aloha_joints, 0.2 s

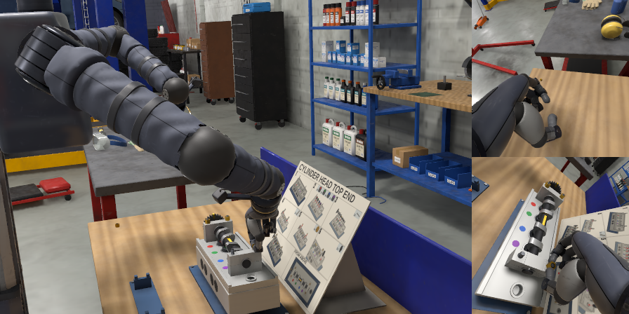R joints 53 42 -88 89 87 -38 -43, 470 -113 923, -1 -2 -100, 19 98 -2, 1, tips 17 34 106, 19 57 108, 6 44 66, -10 40 59, -21 40 53. L joints 97 57 -124 123 66 -101 -159, 411 364 1094, 36 14 -92, 54 -84 9, 12, tips 17 -28 106, 17 -66 108, 6 -44 74, -10 -40 66, -21 -39 59. Torso joints 900. Base. Camera 53 -1274 1452, 30 92 -23, 95 -32 -5
[1.698, 0.989, -2.169, 2.151, 1.147, -1.761, -2.770, 0.12, 0.017, -0.028, 0.106, 0.017, -0.066, 0.108, 0.006, -0.044, 0.074, -0.010, -0.040, 0.066, -0.021, -0.039, 0.059, 0.931, 0.725, -1.537, 1.550, 1.523, -0.657, -0.743, 0.01, 0.017, 0.034, 0.106, 0.019, 0.057, 0.108, 0.006, 0.044, 0.066, -0.010, 0.040, 0.059, -0.021, 0.040, 0.053, 0.900, 0.000, 0.000, 0.000]

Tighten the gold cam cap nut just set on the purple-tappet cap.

[1.696, 0.987, -2.169, 2.151, 1.147, -1.762, -2.767, 0.12, 0.017, -0.027, 0.106, 0.017, -0.067, 0.108, 0.006, -0.044, 0.074, -0.010, -0.040, 0.066, -0.021, -0.039, 0.059, 0.859, 0.770, -1.496, 1.660, 1.122, -0.576, -0.183, 0.00, 0.018, 0.041, 0.103, 0.021, 0.047, 0.103, 0.006, 0.044, 0.064, -0.010, 0.041, 0.057, -0.021, 0.041, 0.051, 0.901, 0.000, 0.000, 0.000]
